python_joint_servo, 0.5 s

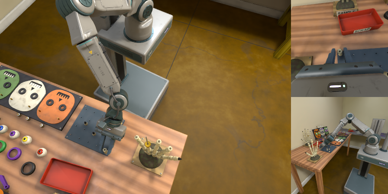R joints 104 55 48 107 -125 41 -69, 256 -616 43, 9 -70 -71, -99 -12 0, 26. Torso joints 489. Base. Camera 474 -728 871, -20 43 -88, 88 48 3
arm.servo_j([1.819, 0.965, 0.836, 1.875, -2.190, 0.721, -1.205])
arm.gripper.move(0.026)
torso.move(0.489)
base.move(0.000, 0.000, 0.000)

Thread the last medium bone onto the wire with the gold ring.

arm.servo_j([1.819, 0.964, 0.836, 1.874, -2.188, 0.719, -1.207])
arm.gripper.move(0.000)
